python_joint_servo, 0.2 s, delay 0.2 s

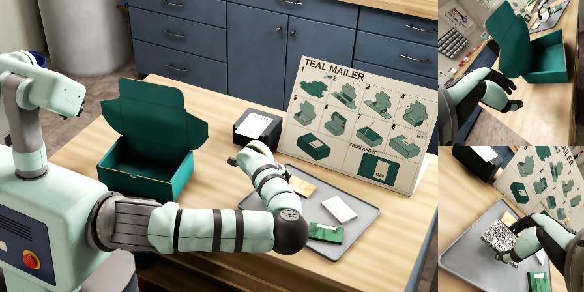R joints 53 77 -53 111 70 -80 92, 527 -334 57, 0 0 -100, 96 -26 0, 50, tips 13 9 105, 18 71 106, 3 71 105. L joints 76 101 -69 122 123 -48 11, 435 271 172, -5 -14 -99, -79 62 -4, 24, tips 13 -21 105, 18 -58 106, 3 -57 105. Torso joints 257. Base. Camera -608 -815 1178, 68 39 -62, 48 -88 -2
right.servo_j([0.925, 1.336, -0.916, 1.931, 1.226, -1.390, 1.606])
right.gripper.move(0.050)
right.move_thumb(0.013, 0.009, 0.105)
right.move_index(0.018, 0.071, 0.106)
right.move_middle(0.003, 0.071, 0.105)
left.servo_j([1.320, 1.760, -1.203, 2.126, 2.153, -0.840, 0.195])
left.gripper.move(0.024)
left.move_thumb(0.013, -0.021, 0.105)
left.move_index(0.018, -0.058, 0.106)
left.move_middle(0.003, -0.057, 0.105)
torso.move(0.257)
base.move(0.000, 0.000, 0.000)

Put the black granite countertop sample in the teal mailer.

right.servo_j([0.980, 1.355, -0.861, 1.968, 1.446, -1.182, 0.983])
right.gripper.move(0.035)
right.move_thumb(0.014, 0.031, 0.101)
right.move_index(0.018, 0.057, 0.104)
right.move_middle(0.003, 0.063, 0.104)
left.servo_j([1.320, 1.758, -1.203, 2.125, 2.152, -0.840, 0.195])
left.move_thumb(0.013, -0.021, 0.104)
left.move_middle(0.003, -0.058, 0.106)
